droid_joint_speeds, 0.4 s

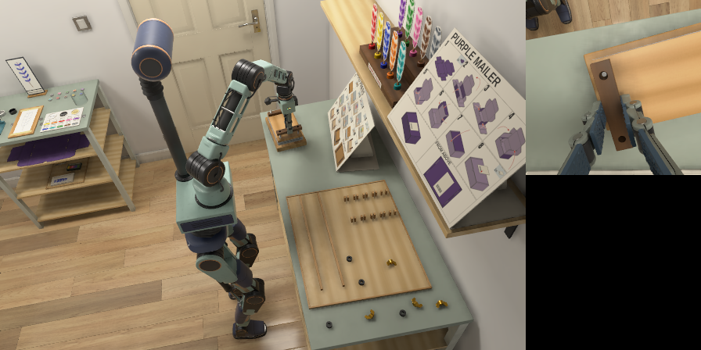R joints -37 44 17 90 -16 49 55, 393 416 113, 1 0 -100, -10 99 0, 23. Torso joints 426. Base. Camera 222 -1045 1399, 0 68 -73, 98 -14 -12

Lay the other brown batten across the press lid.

[-0.02, 0.07, -0.03, 0.01, -0.02, -0.08, 0.01, 0.93, 0.000, 0.000, 0.000, 0.000]
